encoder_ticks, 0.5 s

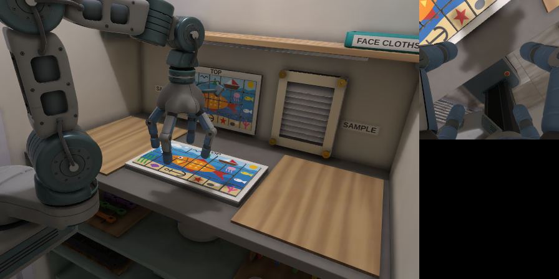R joints 80 -53 -14 119 0 74 146, 321 -277 158, 0 0 -100, -99 -13 0, 110, tips 0 -64 158, 64 0 158, 0 64 158, -64 0 158. Torso joints 537. Base. Camera -266 -631 455, 84 40 -37, 45 -89 6
2954,1441,1891,3408,2047,2895,3713,110,0,-64,158,64,0,158,0,64,158,-64,0,158,537,0,0,2048

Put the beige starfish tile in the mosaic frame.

done
